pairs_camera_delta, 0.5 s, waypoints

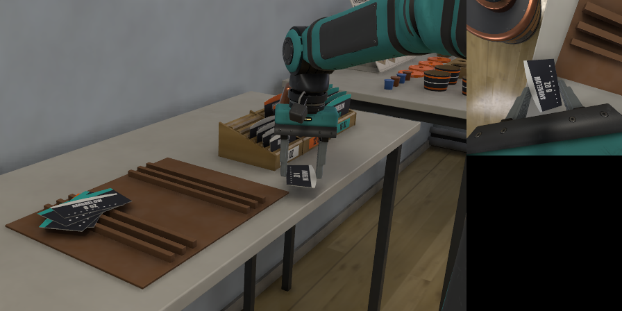R 128 27 1070, -4 94 34, -100 -6 6, 55. Camera 430, 2 -94 -34

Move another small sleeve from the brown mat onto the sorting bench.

position x=+77 y=+4 z=+65 rotation rx=-0.6 ry=+28.5 rz=+9.7 grip=-8
